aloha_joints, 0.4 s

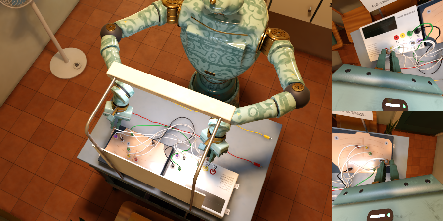R joints 111 36 -99 81 104 -93 56, 658 -247 200, 43 -13 -89, 26 -93 26, 12. L joints 119 31 -105 86 113 -89 51, 626 175 222, 40 3 -92, -46 -86 -23, 12. Torso joints 291. Base. Camera 989 226 1429, -36 -22 -91, -43 90 -5
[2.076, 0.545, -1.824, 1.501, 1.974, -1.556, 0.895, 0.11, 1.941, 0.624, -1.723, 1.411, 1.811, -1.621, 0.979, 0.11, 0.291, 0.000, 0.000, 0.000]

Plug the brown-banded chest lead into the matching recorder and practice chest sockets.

[2.001, 0.547, -1.828, 1.620, 1.599, -1.291, 1.314, 0.00, 1.855, 0.652, -1.710, 1.515, 1.480, -1.369, 1.385, 0.00, 0.291, 0.000, 0.000, 0.000]
